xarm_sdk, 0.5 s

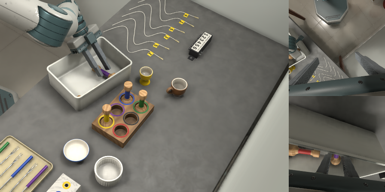R 599 -357 35, 33 -53 -78, 85 53 0, 34. L 586 6 321, 0 0 -100, 0 100 0, 128. Camera 271 -1283 1182, 30 53 -80, 92 -38 9
right.set_servo_cartesian([598.8, -356.7, 35.2, 179.9, 39.0, 121.9])
right.set_gripper_position(224)
left.set_servo_cartesian([585.5, 5.6, 321.3, 179.9, -0.1, -179.9])
left.set_gripper_position(850)

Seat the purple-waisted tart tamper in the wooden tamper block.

right.set_servo_cartesian([603.7, -365.3, 23.7, 179.6, 39.0, 121.9])
left.set_servo_cartesian([585.5, 5.7, 321.3, 180.0, -0.1, -179.9])
